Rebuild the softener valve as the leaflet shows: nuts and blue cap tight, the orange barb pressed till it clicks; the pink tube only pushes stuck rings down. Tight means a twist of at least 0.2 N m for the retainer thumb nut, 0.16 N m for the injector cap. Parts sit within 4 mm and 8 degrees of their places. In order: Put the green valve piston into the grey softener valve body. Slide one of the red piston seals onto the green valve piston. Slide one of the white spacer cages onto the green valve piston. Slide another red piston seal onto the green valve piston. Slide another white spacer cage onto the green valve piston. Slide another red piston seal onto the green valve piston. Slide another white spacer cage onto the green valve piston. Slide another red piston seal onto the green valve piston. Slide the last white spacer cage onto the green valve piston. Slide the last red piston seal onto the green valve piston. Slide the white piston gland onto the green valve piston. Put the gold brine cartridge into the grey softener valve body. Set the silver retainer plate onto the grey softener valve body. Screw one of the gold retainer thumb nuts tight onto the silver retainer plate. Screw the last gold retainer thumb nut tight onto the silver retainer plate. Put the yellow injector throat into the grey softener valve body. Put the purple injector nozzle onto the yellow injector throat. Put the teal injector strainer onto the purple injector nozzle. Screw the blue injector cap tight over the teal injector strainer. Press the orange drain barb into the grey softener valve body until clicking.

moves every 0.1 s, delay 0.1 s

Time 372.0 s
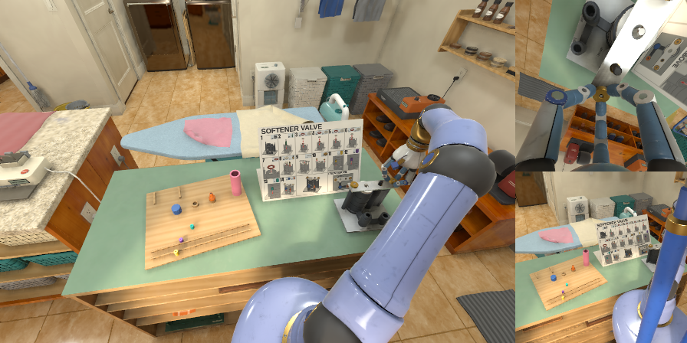C546 R621646380498600499512501599019t500483646i515509646m485508646e581568313

R499501500499557500500e494497502
R500501500500557500500
R500501500500557499500
R500501500499557499500
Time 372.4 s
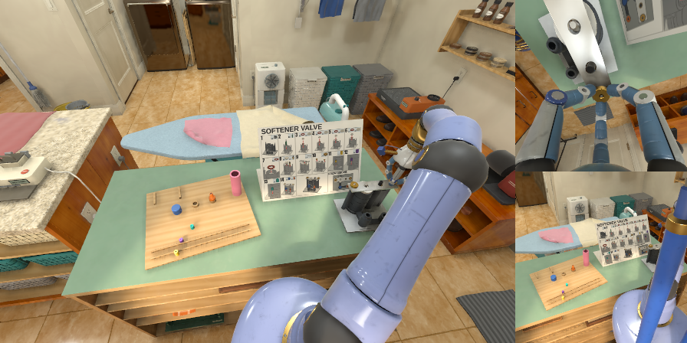C546 R622646380498600501583501556019t500483646i515509646m485509646e578566314

R500501500500557500500
R500501500500558500500
R500501500500558500500
R500501500499558499500
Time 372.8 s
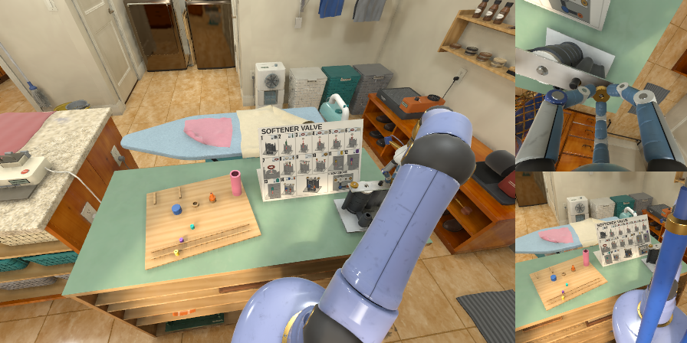C546 R621646380499600503597502474019t500483646i515509646m485509646e574565316

R500501499499558499500
R501501499500558499500e492499504
R501501499500558499500
R501501499500558500500
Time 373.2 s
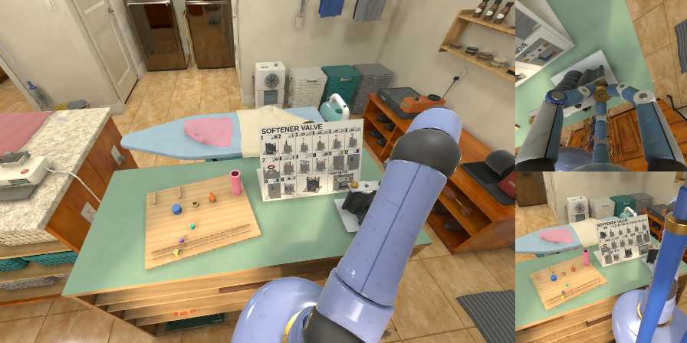C546 R621646380501600503544502410019t500483646i515509646m485508646e570564319

R501501499499557500500
R501501499499558500500
R501501499499553499500
R501501499500533499500
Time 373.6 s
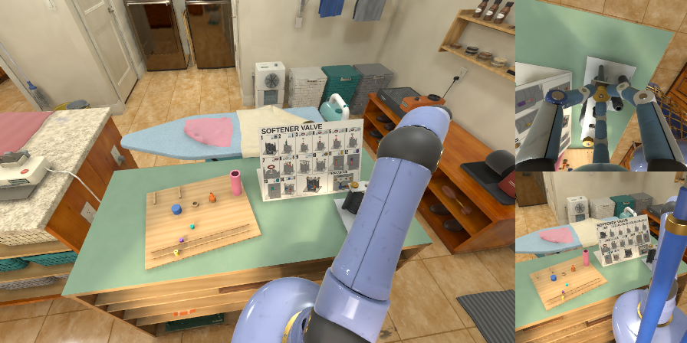C546 R621646380502600501463502407019t500483646i515509646m485508646e565566322

R501501498500513500500
R501501498
hold
Rt500513494i485490492m515491492
Rt500505498i495497498m505497498
Rt500499500i501500500m499500500
Rt500499500i501501500m499501500
Rt500499500i502501500m499501500
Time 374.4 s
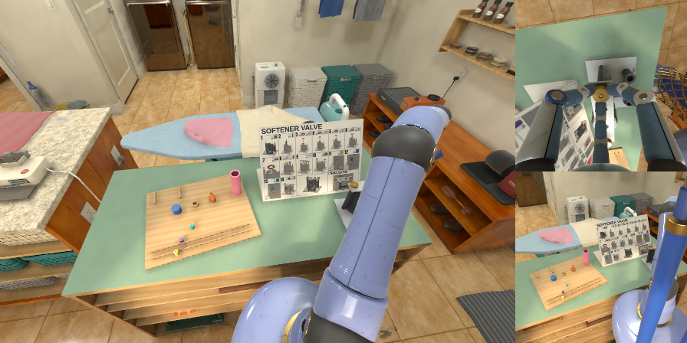C546 R621646380502600501452502412021t500481647i516509646m483508646e565566323

Rt500498500i502501500m499501500
Rt500495500i504502500m497503500
Rt500495499i504502500m496503500
hold
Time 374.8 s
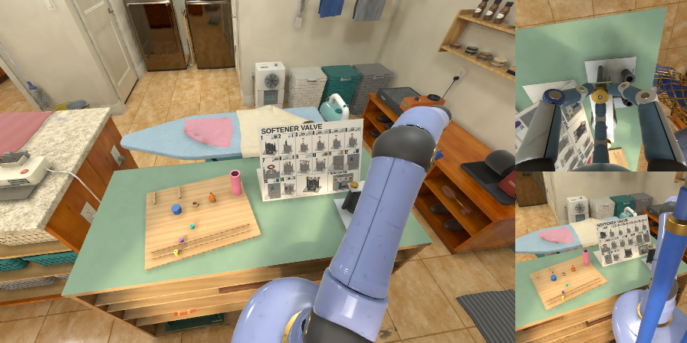C546 R621647380502600501453502412028t500477647i519511646m481511646e565566323

Rt500499500m498501500
R500500500500496500500
R500500500500475500500
R500500501500454500500
